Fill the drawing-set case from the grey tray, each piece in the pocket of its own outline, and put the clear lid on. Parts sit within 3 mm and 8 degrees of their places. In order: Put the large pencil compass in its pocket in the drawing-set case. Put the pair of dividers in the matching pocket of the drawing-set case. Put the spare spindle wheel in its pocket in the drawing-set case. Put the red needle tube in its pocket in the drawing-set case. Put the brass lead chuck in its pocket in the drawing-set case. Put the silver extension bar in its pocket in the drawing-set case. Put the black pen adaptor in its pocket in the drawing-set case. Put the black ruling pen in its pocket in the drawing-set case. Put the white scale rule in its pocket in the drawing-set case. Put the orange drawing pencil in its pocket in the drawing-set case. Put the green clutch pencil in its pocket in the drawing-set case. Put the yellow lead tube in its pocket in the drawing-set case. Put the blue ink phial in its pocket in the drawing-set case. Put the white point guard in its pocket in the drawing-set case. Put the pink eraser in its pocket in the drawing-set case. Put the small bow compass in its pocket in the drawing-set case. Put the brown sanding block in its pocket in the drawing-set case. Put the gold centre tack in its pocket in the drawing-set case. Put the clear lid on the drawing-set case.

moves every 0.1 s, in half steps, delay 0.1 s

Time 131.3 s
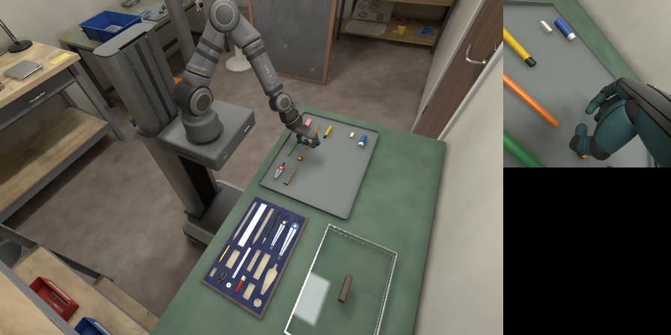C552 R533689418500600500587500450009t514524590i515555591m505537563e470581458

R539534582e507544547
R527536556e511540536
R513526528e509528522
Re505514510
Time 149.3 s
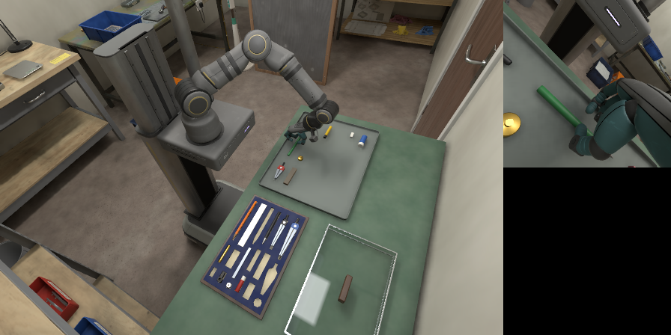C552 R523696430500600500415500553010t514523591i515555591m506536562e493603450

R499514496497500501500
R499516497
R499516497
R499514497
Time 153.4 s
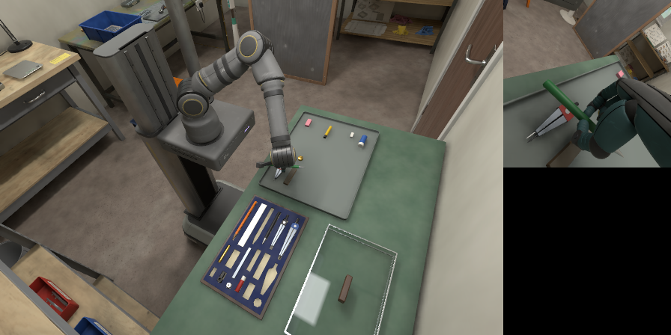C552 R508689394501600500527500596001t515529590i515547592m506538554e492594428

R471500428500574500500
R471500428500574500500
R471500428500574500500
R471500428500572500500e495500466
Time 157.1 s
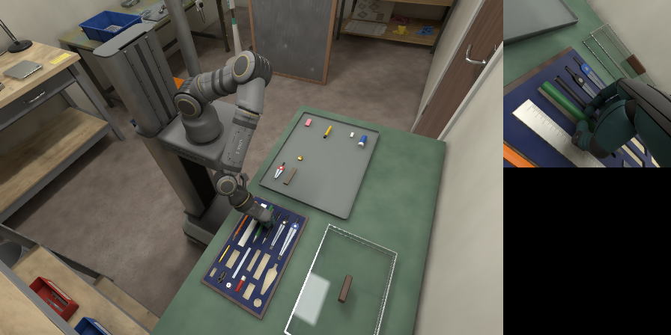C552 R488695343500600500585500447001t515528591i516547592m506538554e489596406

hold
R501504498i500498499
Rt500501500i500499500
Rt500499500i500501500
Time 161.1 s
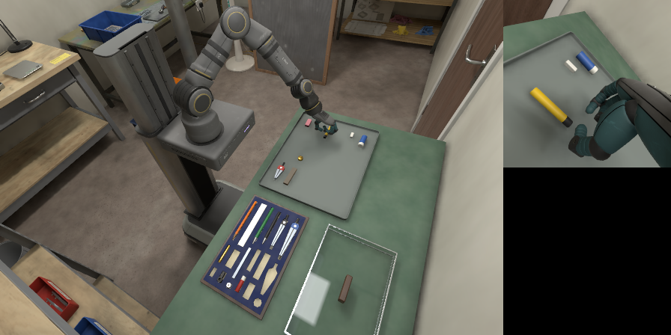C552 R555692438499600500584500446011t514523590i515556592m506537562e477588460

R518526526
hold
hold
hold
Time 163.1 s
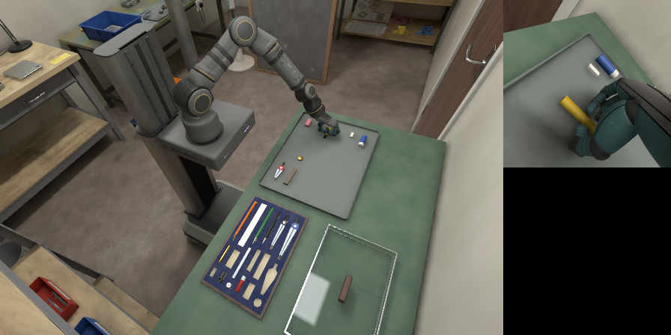C552 R558700442500600500585500447011t514523590i515556592m506537562e481596464

Rt500502500i500497500
Rt500505500i500495500
Ri500495500
Ri500495500
Ri500495500
Rt500501500i500495500
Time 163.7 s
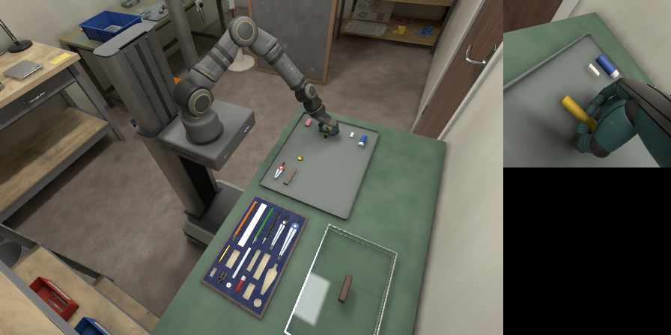C552 R559700442500600500585500447004t514527590i515550592m506537562e481596464

Rt500498500i500499500
Rt501501498i501498498m500500499
Rt501502498m500500497
Rt501505498i501496498
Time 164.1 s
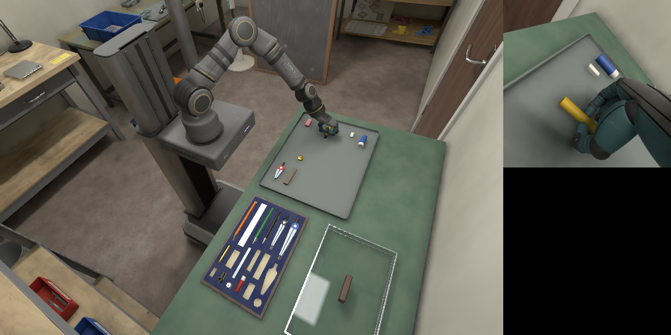C552 R559700442500600500585500447004t514526590i515548592m506537562e481596464

Rt500504499i500497499m500500497
Rm500500497
Ri500497499
Rm500500497
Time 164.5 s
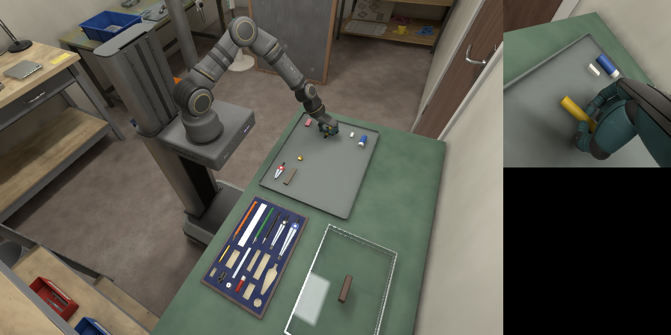C552 R558700442500600500585500447002t515528589i516547591m506537558e481596464

hold
R499492497
R499482497
R495468485
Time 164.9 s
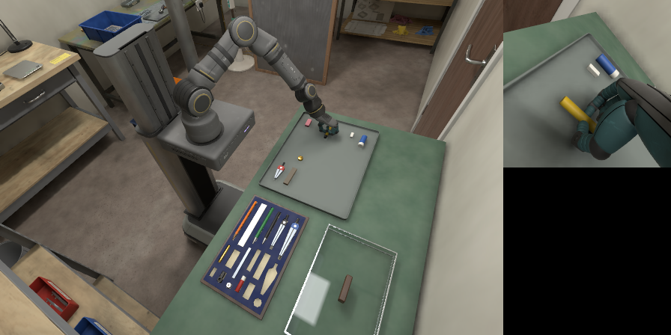C552 R558700442500600500585500447002t515528590i515547591m506537555e481596463

R492460469
R482454438
R471454409
R463466385
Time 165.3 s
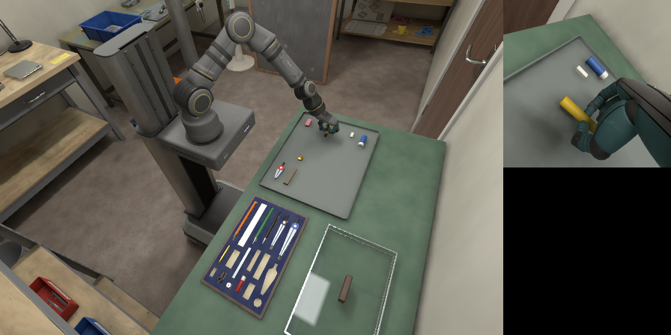C552 R557694438500600500585500447002t515528590i515547592m506537555e480591460

R458480374
R456492369
R455498371
R450500372
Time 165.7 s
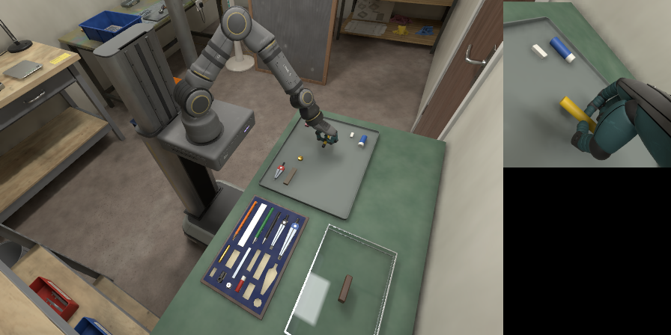C552 R551689418500600500585500447002t515528590i515547592m506537555e479584451

R450500374
R447498375e509490433
R445498376
R440500378
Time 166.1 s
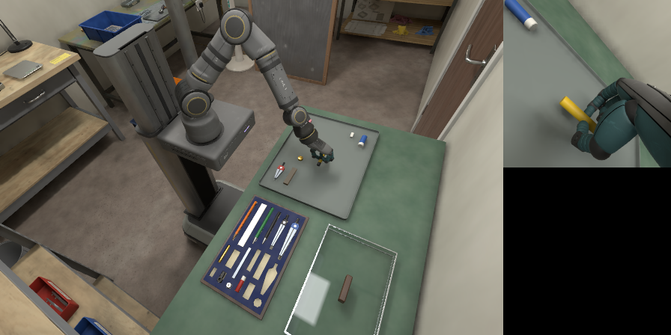C552 R542689396501600500585500447002t515528590i515547592m506537555e481581439

R437500380
R434500381
R431498384e499502432
R428498387
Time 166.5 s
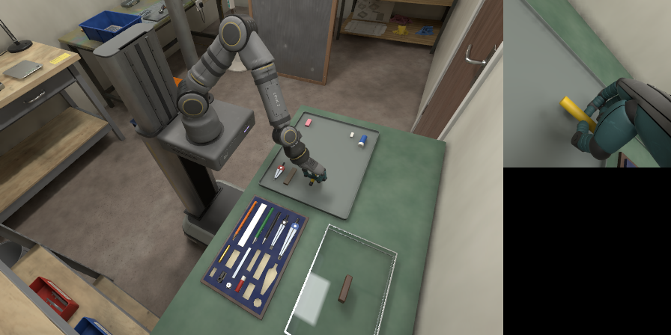C552 R532689376500600500585500447002t515528590i515547592m506537555e482581427

R425498390i501496498
R420500391
R418500392e498518435
R414500395
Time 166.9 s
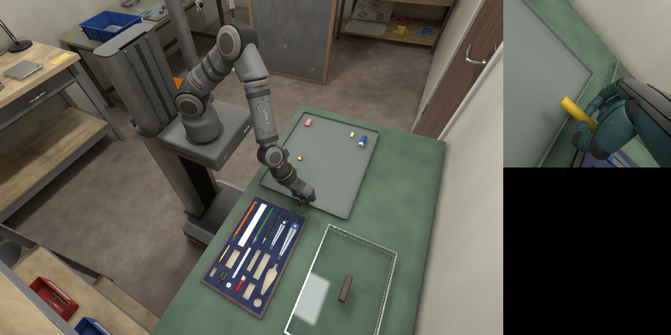C552 R519689357500600500585500447002t515528590i516547591m506537555e481582415

R411500398
R411500400
R409500399
R406498400e486534431
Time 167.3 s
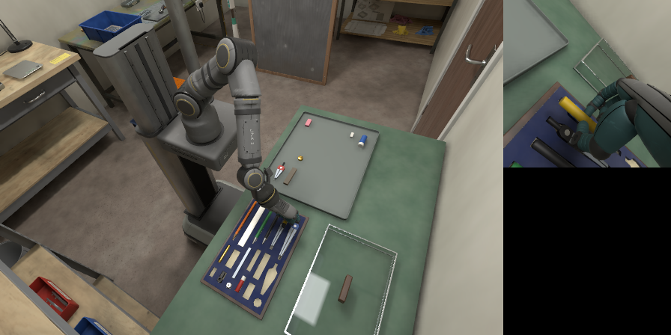C552 R505689339500600501585500447002t515528590i516547591m506537555e480586404

R403500404
R405508409
R411520415
R431530433
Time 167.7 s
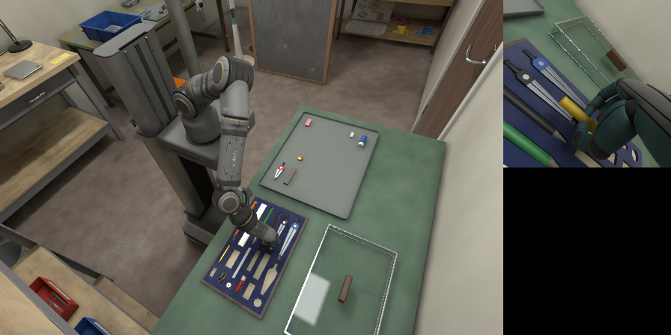C552 R488690323500600501585500447002t515528590i516547591m506537555e477592392

R453536453
R476526477
R491514490
hold
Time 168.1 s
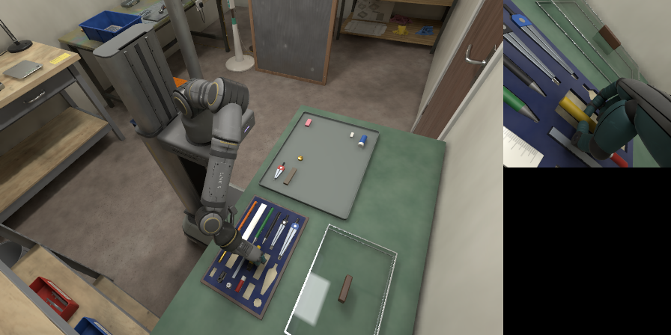C552 R479695313500600501585500447002t515528590i516547591m506537555e473599382

hold
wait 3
R501500503
hold
hold
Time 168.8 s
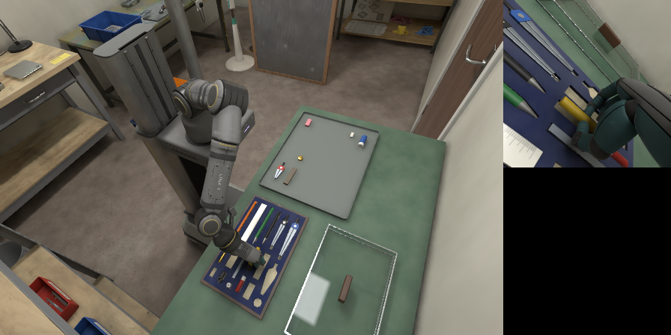C552 R478695313500600500585500447002t515528590i516547591m506537555e473600382

hold
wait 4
R499502497500504500500
R499504496500506500500t501504499
R499506496
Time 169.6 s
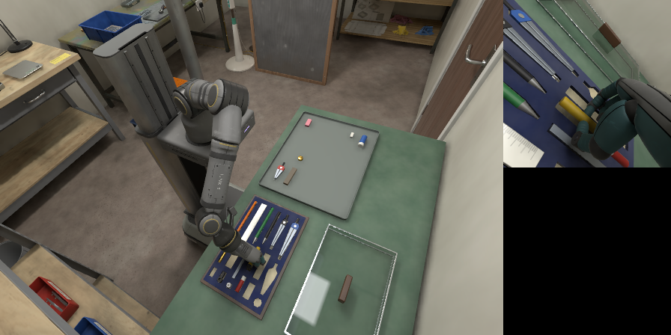C552 R478696313500600500584500446002t515528590i516547591m506537555e473600382

R501506496
R501506498
Rt501503500i500497499
Rt500501500i500499500
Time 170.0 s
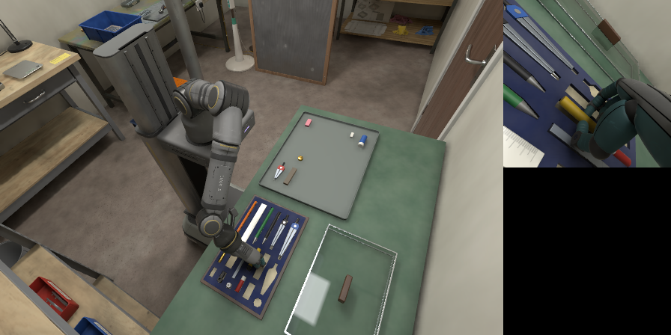C552 R478697312500600500583500444002t515528590i516547591m506537555e473600382

Rt500499500i500501500
Rt500499499
Rt500498499i500502499
Rt500497500i500502500
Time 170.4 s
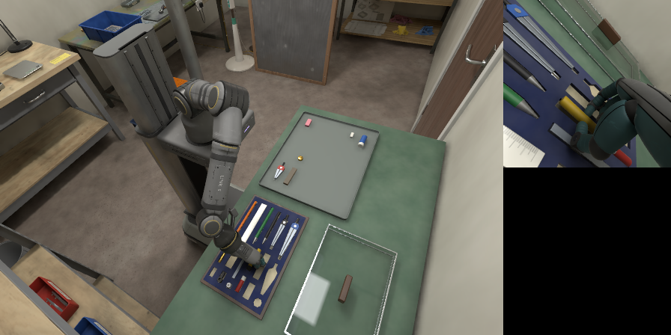C552 R478697312500600500583500444004t515526590i516549592m506537555e473600382

Rt500496500i500504500
Rt500498500i500505500m500500503
Rt500500501i499504500m500500505
Rm500500505
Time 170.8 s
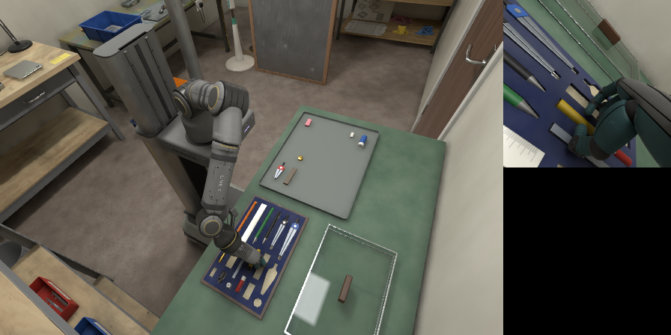C552 R478697312500600500583500444010t515523590i515553592m506537556e473600382

Rm499500504
hold
Rm500500502
hold
Rm500500501
hold
R500498500
R500490500
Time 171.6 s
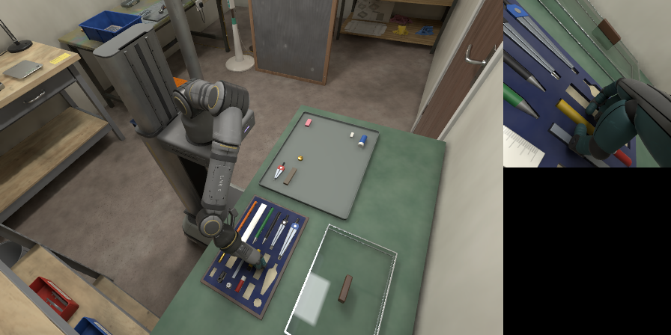C552 R478697312500600500583500444009t515524591i515555592m505537562e473600382

R500480500
R500462500
R500452500
R500448500
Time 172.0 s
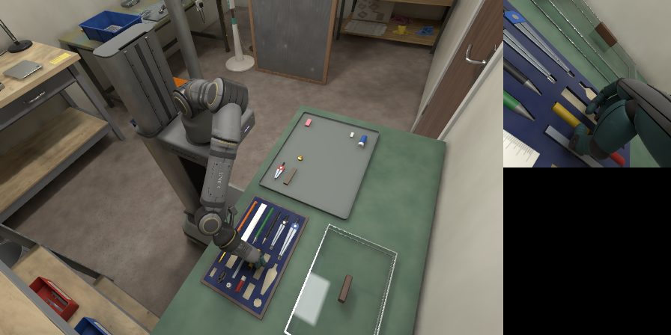C552 R478693312500600500583500444009t515524591i515555592m505537562e473599383

R500454500
R500470500
hold
hold
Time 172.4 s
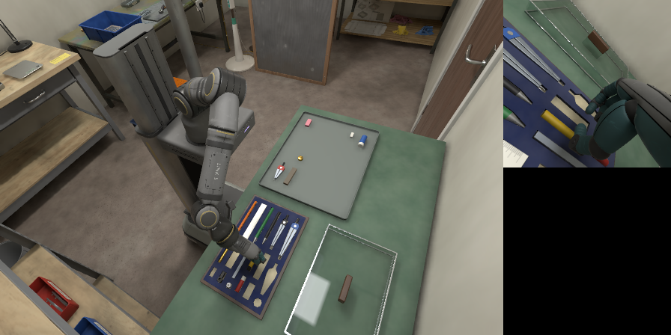C552 R478686312500600500583500444009t515524591i515555592m505537562e472594386

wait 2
Rt500498503i499504505m500500504
Rt500489510i499514512m499504519
Rt499476513i501526512m498524536
R500498500t500472509i503525507m499544536
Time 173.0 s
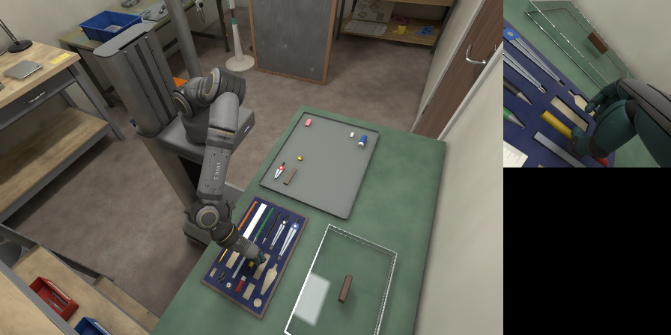C552 R478686313500600500583500444022t515517598i513565602m504537575e472594386

Rt499477502i502518500m499543522
Rt498488499i503508499m500531507
Ri502503499m500515500
hold
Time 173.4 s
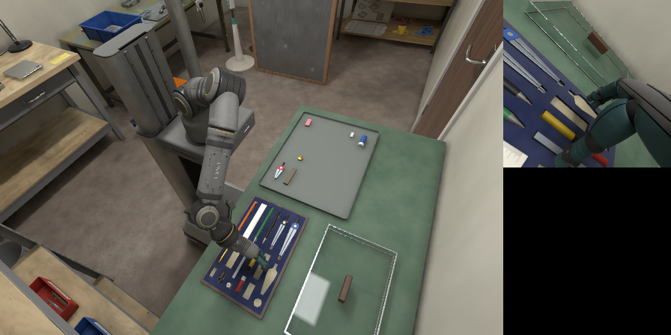C552 R478686313500600500583500444081t513490604i517587605m503585606e472594386

hold
R509500512t500502501i500497501m500497500
R518500526t500508501i500492500m500491500
R541500553t500511501i500489500m500488500e521476542
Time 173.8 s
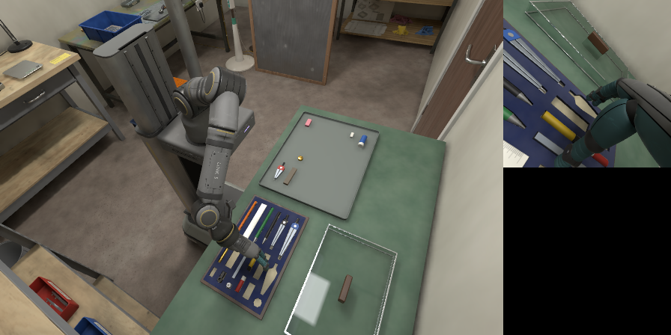C552 R479686313500600500583500444081t513491604i517586605m503587605e473594386

R558498576497500501500t500511500i500490499m500488500e526466558
R573500598t500509500i500490500m500488500
R580500607t500505499i500488500m500488500
R583500611502498501500t500504499i500488500m500488500
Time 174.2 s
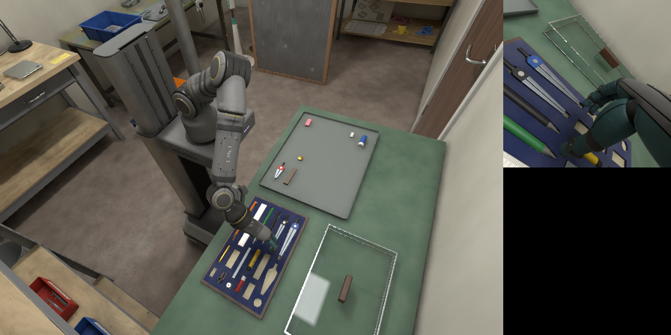C552 R489686326500600499583499444054t513504605i517571605m503571605e476588395

R583500611t500509500i500493500m500493500
R585500611t500510500i500495500m500495500e503466575
R586500610t500509500i500497500m500496500e503472575
R589500608t500499500m500499500
